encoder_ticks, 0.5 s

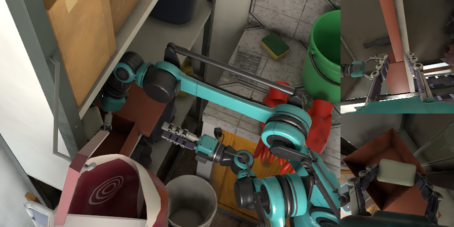R joints 0 35 91 21 69 132, 755 -96 152, 36 34 -87, 69 -72 0, 99. L joints -55 49 158 -90 55 0, 569 -225 19, 100 0 0, 0 0 -100, 46. Torso joints 176. Camera 265 425 1393, 21 -45 -87, -90 -43 1
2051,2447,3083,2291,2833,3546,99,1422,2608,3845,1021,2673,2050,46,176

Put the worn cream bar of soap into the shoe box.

1996,2520,3234,2288,2824,3570,93,1422,2608,3844,1021,2673,2049,46,176
